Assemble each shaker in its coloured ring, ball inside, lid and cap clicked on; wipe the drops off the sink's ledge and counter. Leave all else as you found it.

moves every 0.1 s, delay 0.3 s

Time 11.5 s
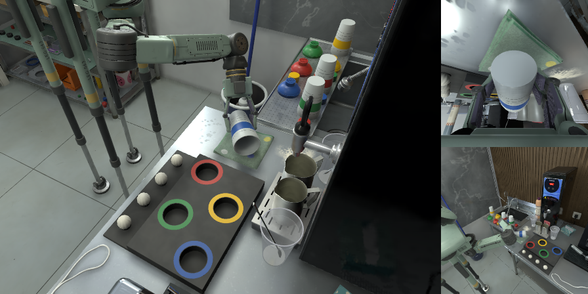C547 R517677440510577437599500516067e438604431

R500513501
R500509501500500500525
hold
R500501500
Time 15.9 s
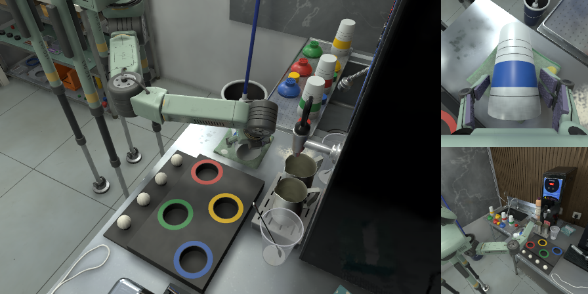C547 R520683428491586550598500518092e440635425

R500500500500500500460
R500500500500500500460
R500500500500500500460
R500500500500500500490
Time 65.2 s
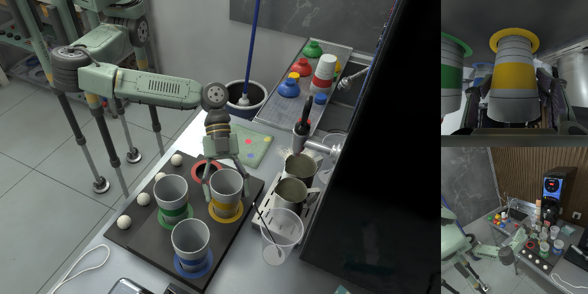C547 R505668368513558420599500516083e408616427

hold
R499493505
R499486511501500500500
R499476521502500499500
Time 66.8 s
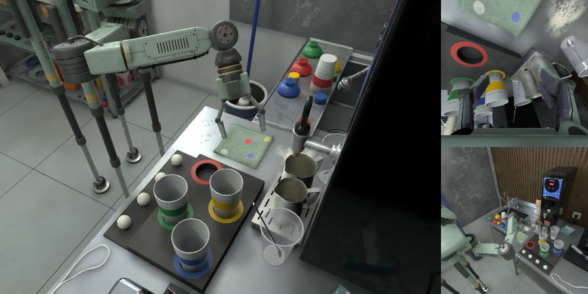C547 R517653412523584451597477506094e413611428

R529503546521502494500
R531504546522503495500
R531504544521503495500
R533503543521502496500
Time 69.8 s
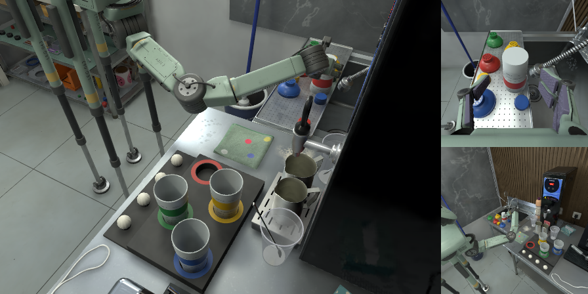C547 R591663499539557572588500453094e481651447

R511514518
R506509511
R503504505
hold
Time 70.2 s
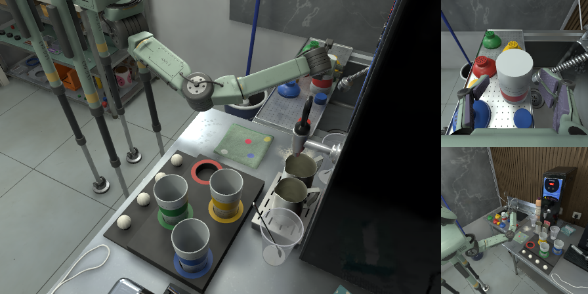C547 R597671509539557572588500453094e486654452

hold
R500500500500500500460
R500500500500500500460
R500500500500500500460
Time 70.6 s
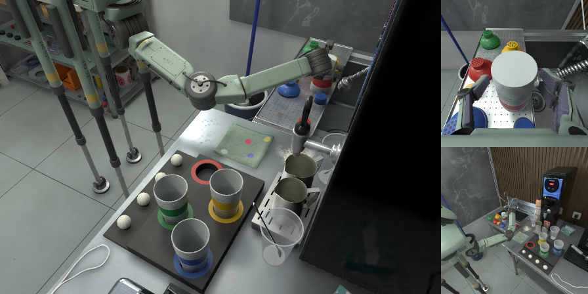C547 R599673512539557572588500453094e487655454

R500500500500500500460
R500500500500500500460
R500500500500500500460
R500500500500500500490
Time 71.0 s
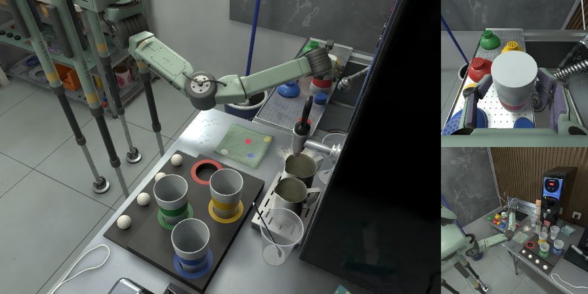C547 R599673512539557572588500453080e487655454

R500500500500500500490
R500500500500500500490
hold
hold
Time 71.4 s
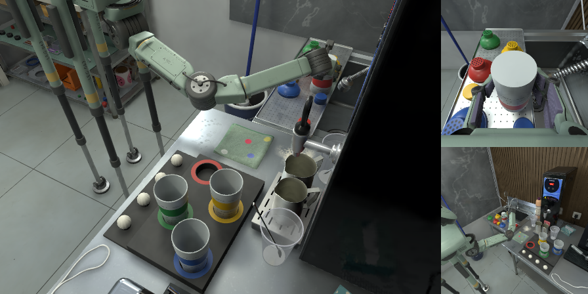C547 R599673512539557572588500452067e487654454

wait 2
R500493500
R500483500
R499468499
R497458498498500500500
R493457494496499500500
R488462490493498500500
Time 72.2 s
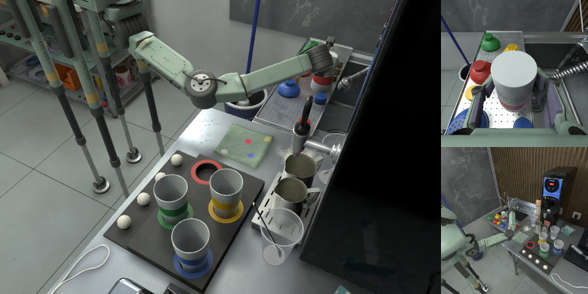C547 R599669512539557572588500452067e488653454

R483472485490498500500
R478480481486498500500
R472489476483497500500
R469495473481496500500
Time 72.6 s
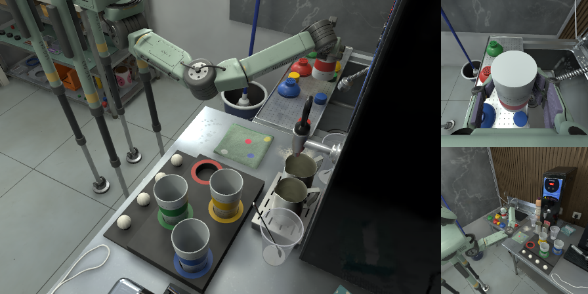C547 R596652509538563568589496454067e488642452

R467498471480496501500
R466499471479496501500
R466500470479496501500
R466502470479496501500
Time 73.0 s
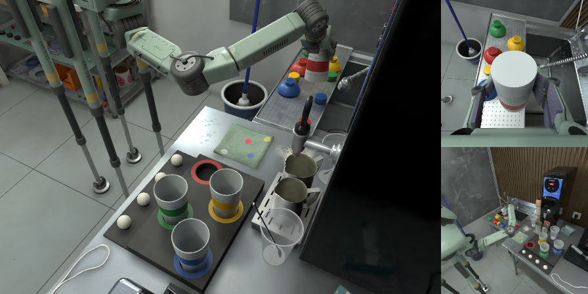C547 R584648498537578552590484460067e481632445

R466505471480496502500
R466506471480496503500
R466508470480496504500
R466510470480495504500e477486492
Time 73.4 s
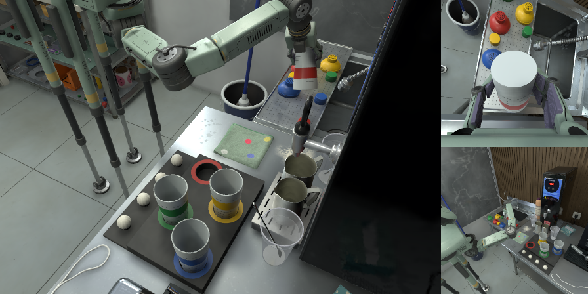C547 R570648486534590528592474471067e470623438

R466512471480495505500e478488493
R465514470479495506500
R466515470480495506500
R466517470481495507500
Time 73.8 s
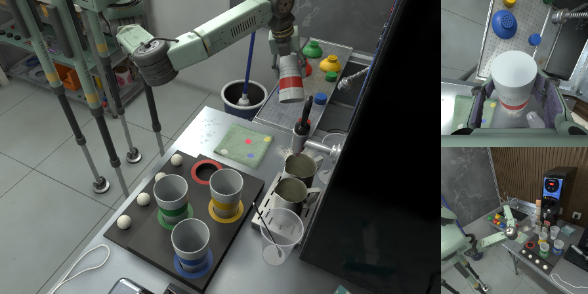C547 R555652473529596503595471485067e460616434

R466519470481496507500
R465521471480496508500
R465521471480495508500
R466522471481495509500
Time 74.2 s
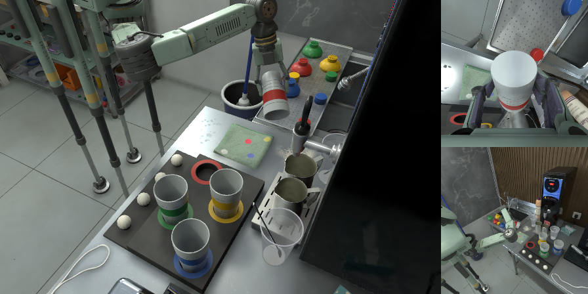C547 R541659461522595477597477499067e450611431

R465522470481496509500
R467522472482496508500e487495499
R474522478485496506500
R483521486491498504500
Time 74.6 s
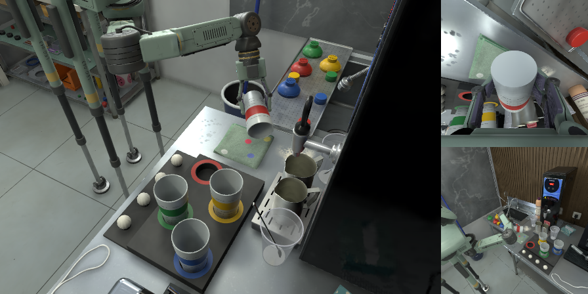C547 R527668448514587452599490511067e442606431

R492513494496499502500
hold
R500500500500500500500
hold
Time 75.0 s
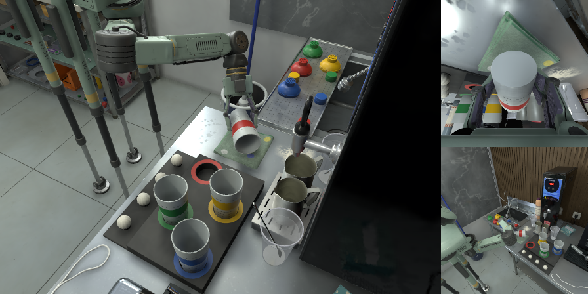C547 R517677440510577438599500516067e438605430

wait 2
R500503501
R500506501
R500512501
R500515501
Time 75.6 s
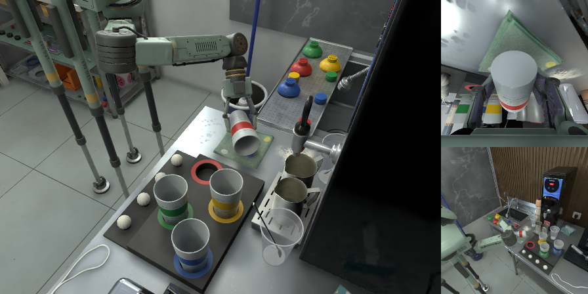C547 R517677440511577437599500516067e438606430

R500513500
R500509500500500500525
hold
hold
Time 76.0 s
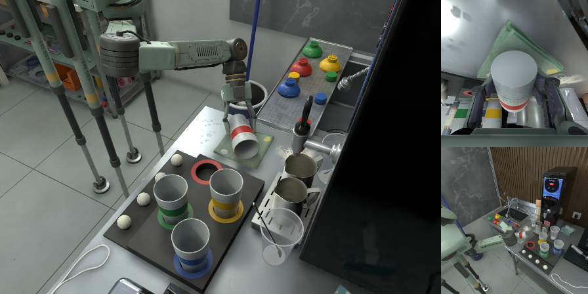C547 R517682440510577437599500516067e439608430

hold
hold
hold
hold
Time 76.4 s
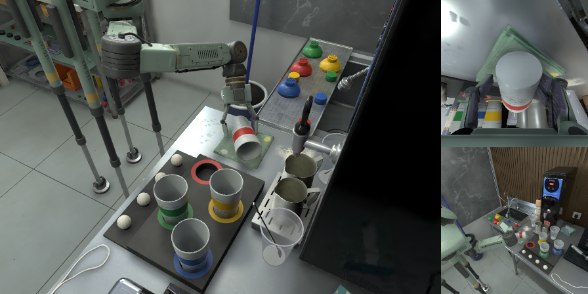C547 R517684440510577437599500516085e440609429

hold
hold
hold
R500500499503500501500
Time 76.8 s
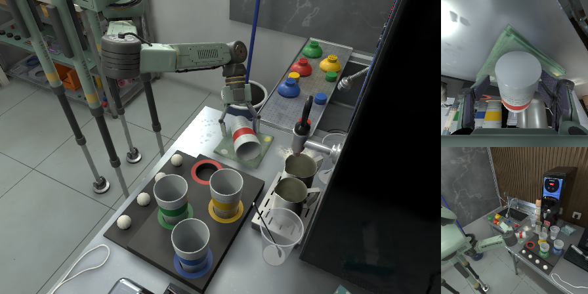C547 R517684440510577437599500516092e440609429

R500499498506500501500
R500499496511500502500
R501498494515500502500
R501497493518500502500
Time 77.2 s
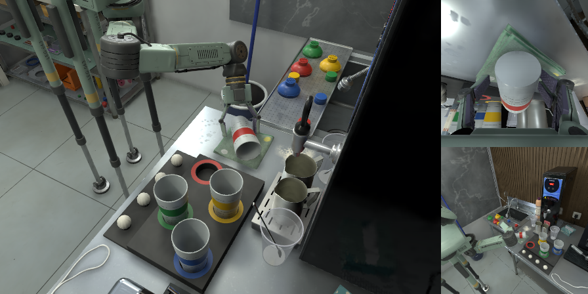C547 R517684440510579439599500516092e440609429

R501497493519500503500
R501497493520500503500
R501497493520500503500
R501498493520501503500
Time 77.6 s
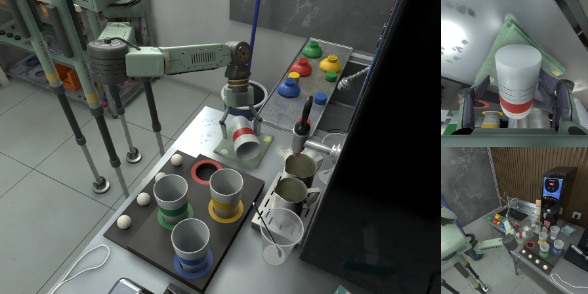C547 R517683438507591458599500516092e433611427

R501499494519501503500e497520496
R501499493520500503500
R501500493520500503500
R501500493519500503500
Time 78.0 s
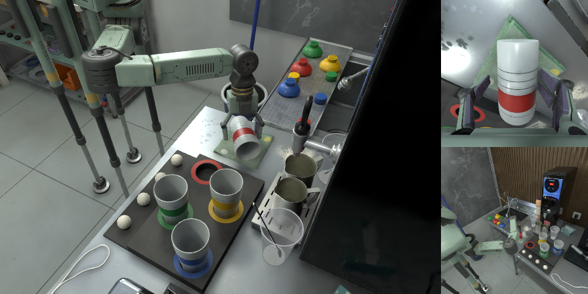C547 R518682435502599486599500516092e428617426

R501501494519500503500
R501501494519500503500
R501501493519500503500
R501501493519500503500
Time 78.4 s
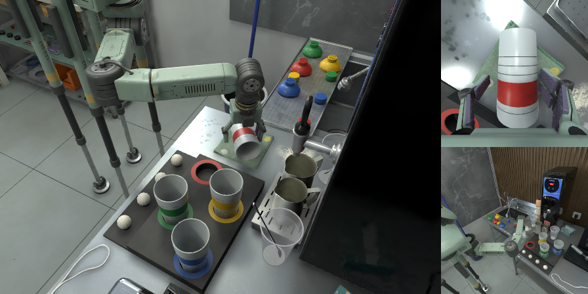C547 R518682432498599514599500516092e429625425

R501501494517500503500
R501501496513500502500
R501501498508501501500
hold
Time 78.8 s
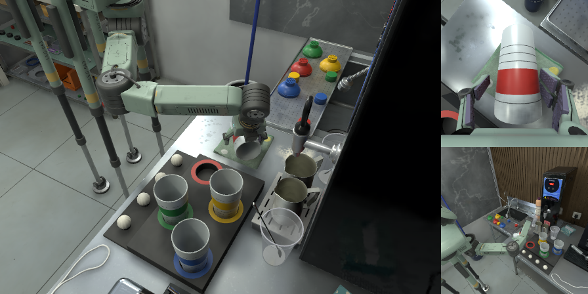C547 R519682429493591541599500516092e434632424

R500500499
hold
hold
hold
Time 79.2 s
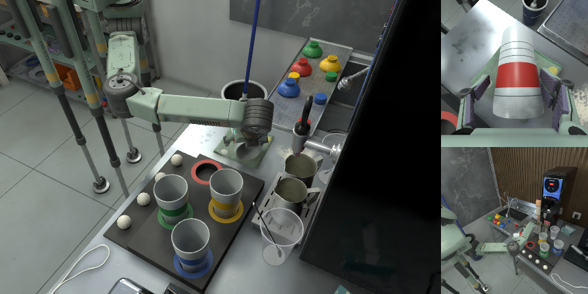C547 R519682428492586550599500516092e438635425

R502502501500499500500
R505504501500498500460
R504504501500499500460
R501501500500500500460
R499500499500500500460
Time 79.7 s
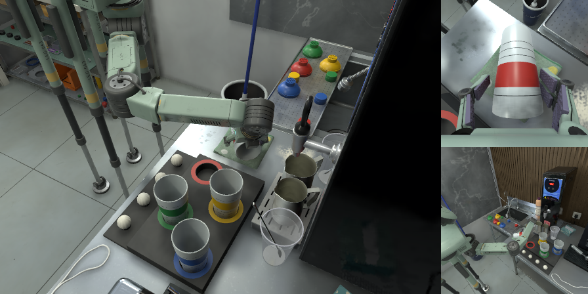C547 R519683428492586550599500516092e438635425

R500500499500500500460
R501500500500500500490
R500500500500500500490
R500500500500500500490
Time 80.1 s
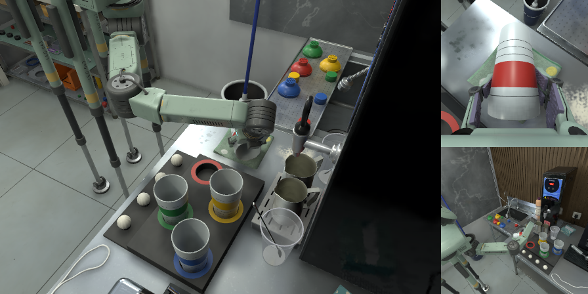C547 R520683428491586550599500517073e439636425

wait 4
R500491500
R499482499498500500500e499478500
R495473496493500499500e491466500
R491469492488500498500
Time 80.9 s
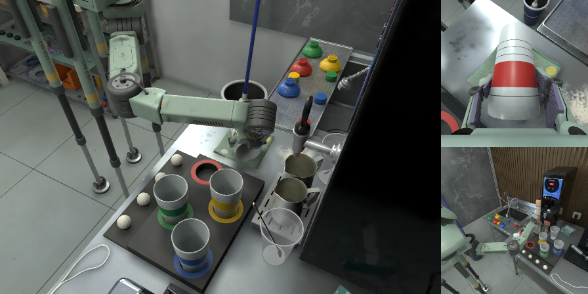C547 R520683428491586550599500517072e439636425

R489470489484500497500
R487474487482500497500
R486476486481500497500
R487477486481500497500
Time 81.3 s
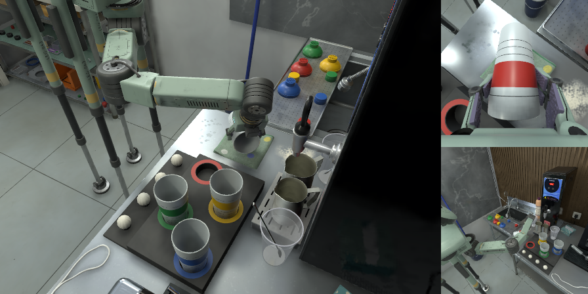C547 R518672426493592539599500517072e436625425

R487478486481500498500
R487480486480500498500e478480506
R486483487481500497500e477485505
R486485487481500497500e476483507
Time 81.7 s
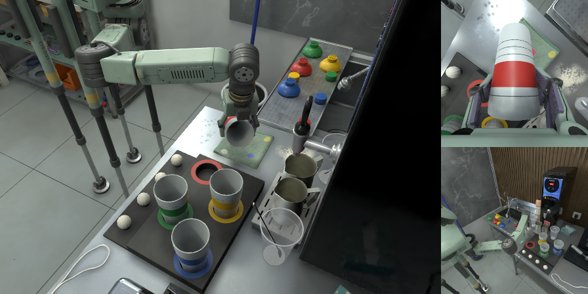C547 R512662420498599511599500517072e426613427

R486486486480500497500e477483508
R487489486480500497500e478491506
R487492486480500497500e478495505
R486494486480500497500e479502503
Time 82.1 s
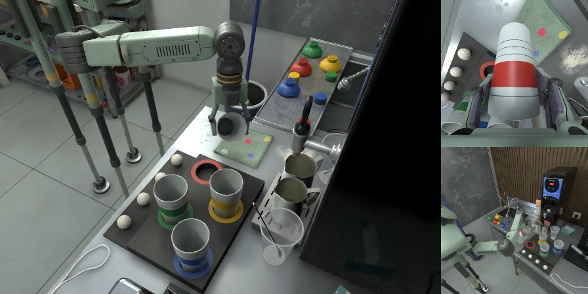C547 R506655414502599483599501517072e416605429

R486495486480500497500e480508501
R486498486480500497500e481506502
R487500487480500497500e482498505
R486501487480501497500e483496506
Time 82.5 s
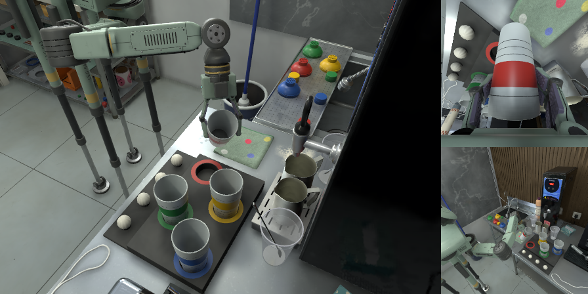C547 R501651408507589455599500517072e407602431

R486502487481501497500e484504503
R487503487482500497500e485517498
R489508490485500498500e489518497
R493511494489500498500e494512498
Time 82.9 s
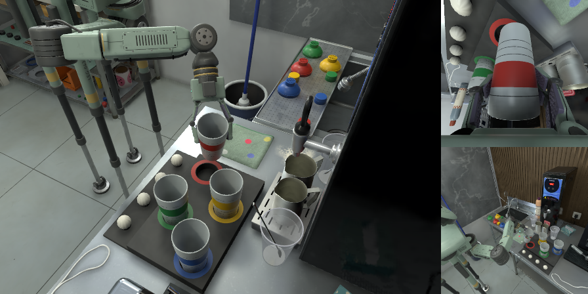C547 R495651403511572432599500516072e400603433

R497508497494500499500
hold
hold
hold
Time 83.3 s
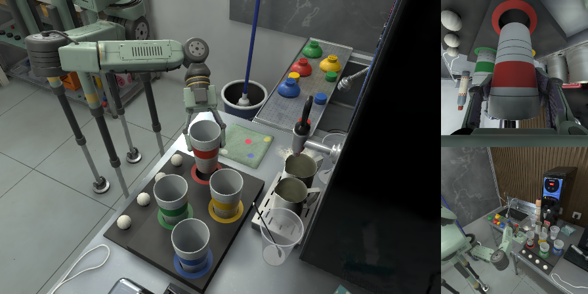C547 R491655399513557419599500516072e395609432

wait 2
R500504500
R500509500501500501500
R501515500
R501519500
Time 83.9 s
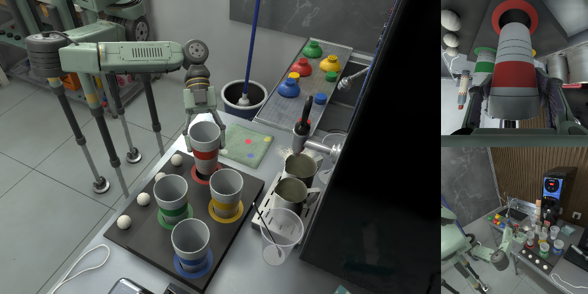C547 R491655399513557419599500516072e395609432

R500521500501500500500
R499519500
R499514500
R500509500
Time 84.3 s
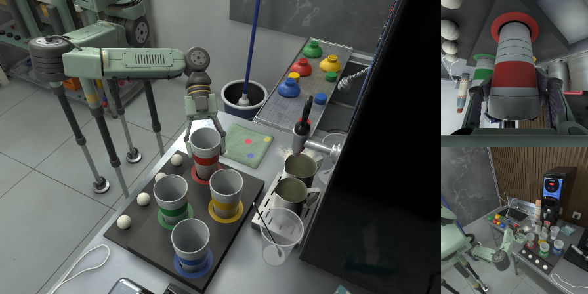C547 R491662399513557419599501516072e396612431

R500505500
hold
R500502500
hold
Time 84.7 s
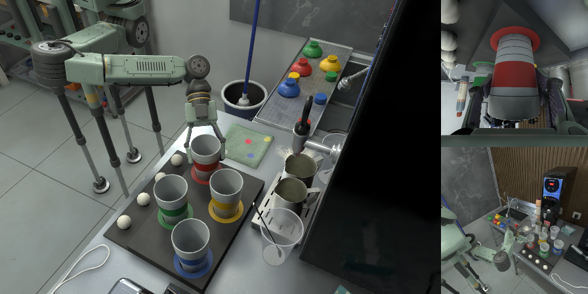C547 R491667399513558419599501516072e396614430

R500502500501500500525
hold
R500502499500500500500
hold
hold
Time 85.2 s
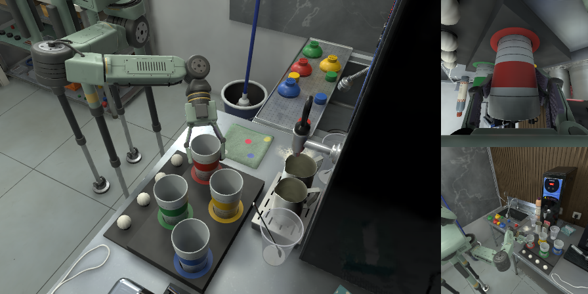C547 R491667399513558420599501516075e397614430

hold
hold
hold
R499493505
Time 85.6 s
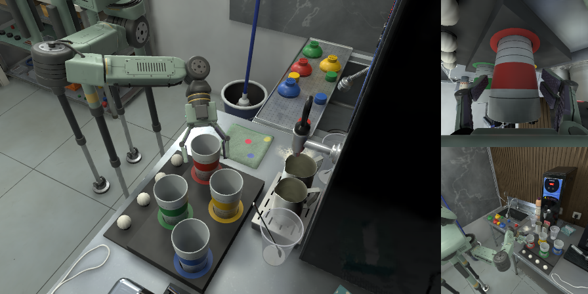C547 R491668399513558419599501516097e397615430

R499485511
R497473519e498488504
R495465523501500500500e496485506
R491462519502500501500e492482509
R488466508503500501500e485486510
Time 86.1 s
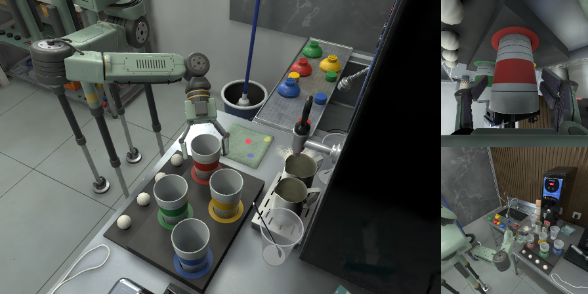C547 R491665401513558419599501516097e396613431

R485473493505499502500e478493511
R482479480507499502500
R479486467508499502500
R478491460508498502500
